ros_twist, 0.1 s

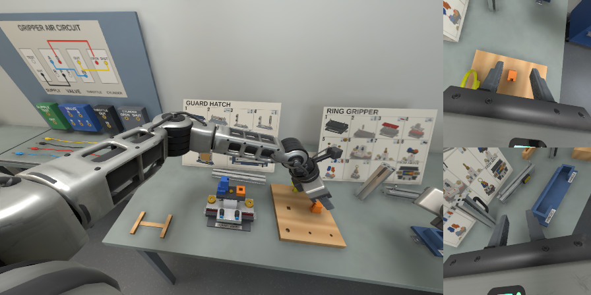R 500 -387 159, 68 -45 -58, -55 -84 0, 32. L 480 -152 104, 16 -64 -75, -96 -28 3, 50. Base. Head 22 38. Camera 120 33 494, 73 30 -61, 38 -92 0

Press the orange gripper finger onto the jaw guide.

right_twist: {linear: {x: 0.000, y: 0.000, z: 0.000}, angular: {x: 0.00, y: 0.00, z: 0.00}}
right_gripper: {position: 0.032}
left_twist: {linear: {x: 0.002, y: -0.001, z: -0.022}, angular: {x: 0.08, y: -0.04, z: -0.04}}
left_gripper: {position: 0.050}
cmd_vel: {linear: {x: 0.000, y: 0.000}, angular: {z: 0.00}}
head: {pan: 0.00, tilt: 0.00}
